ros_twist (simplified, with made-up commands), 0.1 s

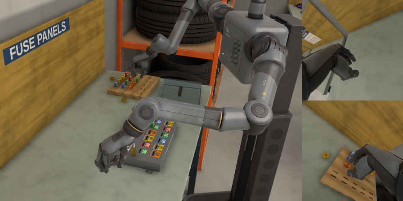R 465 -382 120, 1 0 -100, 88 -47 1, 23, tips 17 27 124, 25 67 124, 6 67 124, -13 40 66. L 668 437 168, -1 1 -100, -98 -17 1, 30, tips 17 -24 124, 26 -70 125, 6 -70 124, -13 -40 67. Base. Camera 739 1327 872, -18 -87 -46, -98 18 5

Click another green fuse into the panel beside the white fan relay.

right_twist: {linear: {x: -0.030, y: -0.225, z: -0.016}, angular: {x: 0.00, y: 0.00, z: 0.00}}
right_gripper: {position: 0.024}
right_thumb: {thumb_x: 0.000, thumb_y: 0.000, thumb_z: 0.000}
right_index: {index_x: 0.000, index_y: 0.000, index_z: 0.000}
right_middle: {middle_x: 0.000, middle_y: 0.000, middle_z: 0.000}
right_ring: {ring_x: 0.000, ring_y: 0.000, ring_z: 0.000}
left_twist: {linear: {x: 0.000, y: 0.000, z: 0.000}, angular: {x: 0.00, y: 0.00, z: 0.00}}
left_gripper: {position: 0.031}
left_thumb: {thumb_x: 0.000, thumb_y: 0.000, thumb_z: 0.000}
left_index: {index_x: 0.000, index_y: 0.000, index_z: 0.000}
left_middle: {middle_x: 0.000, middle_y: 0.000, middle_z: 0.000}
left_ring: {ring_x: 0.000, ring_y: 0.000, ring_z: 0.000}
cmd_vel: {linear: {x: 0.000, y: 0.000}, angular: {z: 0.00}}
